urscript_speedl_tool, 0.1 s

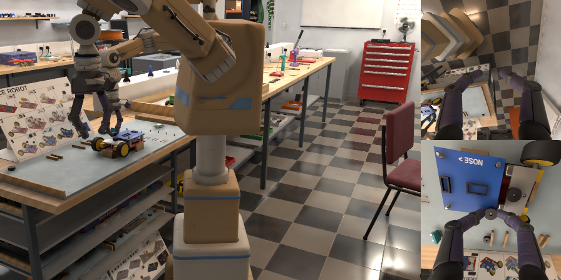R -394 502 1587, 0 100 0, -40 0 -92, 18, tips 0 -18 146, 0 17 147. L -276 286 915, 0 100 1, -58 0 -82, 31, tips 0 24 146, 0 -23 147. Base. Camera 588, 0 32 95, 100 -2 0

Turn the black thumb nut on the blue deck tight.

speedl(in_tool([0.000, 0.000, 0.000, -0.03, 0.02, 1.99]), a=5) # right
rq_move(248) # right
set_thumb([0.000, 0.000, 0.000]) # right
set_index([0.000, 0.000, 0.000]) # right
speedl(in_tool([0.000, 0.000, 0.000, 0.00, 0.00, 0.00]), a=5) # left
rq_move(193) # left
set_thumb([0.000, 0.000, 0.000]) # left
set_index([0.000, 0.000, 0.000]) # left
set_base([0.000, 0.000, 0.00])
